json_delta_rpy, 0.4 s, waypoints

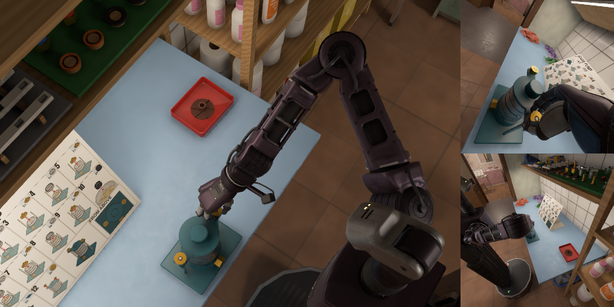R 392 -2 169, 0 0 -100, 44 90 0, 18, tips 20 24 104, 20 54 106, 5 57 106, -8 36 47, -18 35 43. Base. Camera 160 277 1305, 23 -33 -91, -81 -59 1

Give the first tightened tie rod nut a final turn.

{"arm": {"position": {"x": 5.0, "y": -19.3, "z": 37.3}, "rotation": {"roll": 0.0, "pitch": 0.1, "yaw": -2.1}, "grip": 0.73, "thumb": {"thumb_x": -8.4, "thumb_y": -20.6, "thumb_z": 0.4}, "index": {"index_x": 0.6, "index_y": 20.0, "index_z": -0.1}, "middle": {"middle_x": 1.0, "middle_y": 18.0, "middle_z": -0.5}, "ring": {"ring_x": 0.0, "ring_y": -3.0, "ring_z": 4.2}, "little": {"little_x": 1.0, "little_y": -3.0, "little_z": 4.1}}, "base": {"forward": 0.0, "left": -0.1, "turn_left": 0.0}}
